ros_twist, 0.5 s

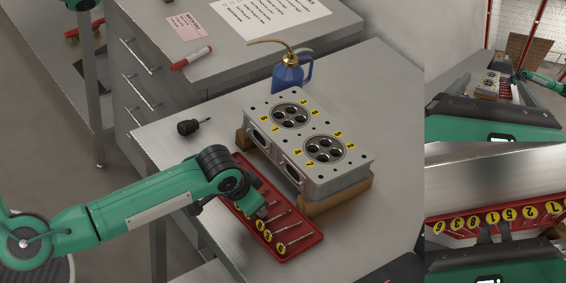R 790 -126 20, 39 34 -85, -66 75 -1, 20. L 594 294 381, 71 -68 -16, -69 -72 -1, 110. Camera 784 -1118 1150, -7 72 -69, 99 12 3

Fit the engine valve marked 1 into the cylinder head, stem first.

right_twist: {linear: {x: 0.001, y: 0.000, z: 0.000}, angular: {x: 0.00, y: 0.00, z: 0.00}}
right_gripper: {position: 0.000}
left_twist: {linear: {x: 0.000, y: 0.000, z: 0.000}, angular: {x: 0.00, y: 0.00, z: 0.00}}
left_gripper: {position: 0.110}
